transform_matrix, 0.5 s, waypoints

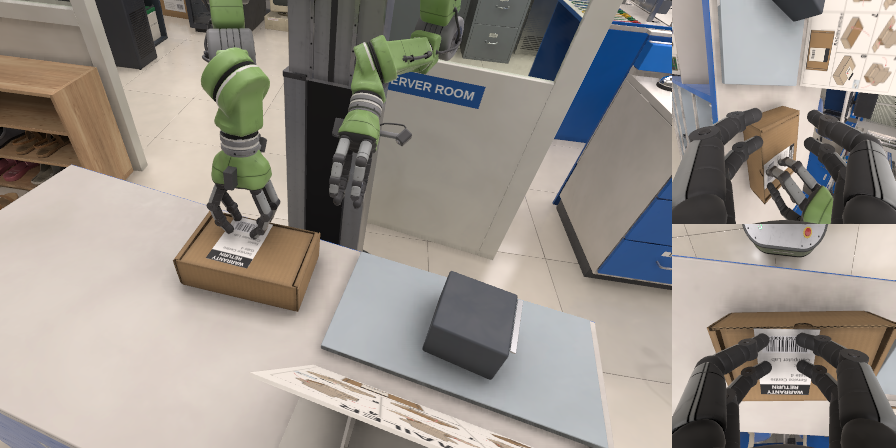R 449 28 80, 10 1 -99, -12 99 0, 29, tips 19 -24 146, 18 21 145, -18 23 147, -18 -23 146. L 374 192 144, 76 8 -64, 64 7 77, 50, tips 18 33 146, 18 -33 147, -18 -33 147, -18 33 146. Base. Camera 894 329 573, -70 -20 -68, -33 94 6
right matrix: -0.988 -0.116 0.101 0.449 -0.116 0.993 0.008 0.028 -0.101 -0.004 -0.995 0.080; gripper: 0.029; thumb: 0.019 -0.024 0.146; index: 0.018 0.021 0.145; middle: -0.018 0.023 0.147; ring: -0.018 -0.023 0.146
left matrix: -0.107 0.640 0.761 0.374 0.994 0.066 0.084 0.192 0.003 0.766 -0.643 0.144; gripper: 0.050; thumb: 0.018 0.033 0.146; index: 0.018 -0.033 0.147; middle: -0.018 -0.033 0.147; ring: -0.018 0.033 0.146
base: 0.000 0.000 0.000

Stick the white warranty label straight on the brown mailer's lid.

right matrix: -0.988 -0.116 0.104 0.451 -0.116 0.993 0.007 0.026 -0.105 -0.005 -0.994 0.071; gripper: 0.007; thumb: 0.018 -0.014 0.144; index: 0.018 0.010 0.143; middle: -0.018 0.010 0.142; ring: -0.018 -0.010 0.142
left matrix: -0.107 0.642 0.760 0.376 0.994 0.067 0.084 0.192 0.003 0.764 -0.645 0.143; index: 0.018 -0.032 0.147; middle: -0.018 -0.032 0.147; ring: -0.018 0.032 0.146
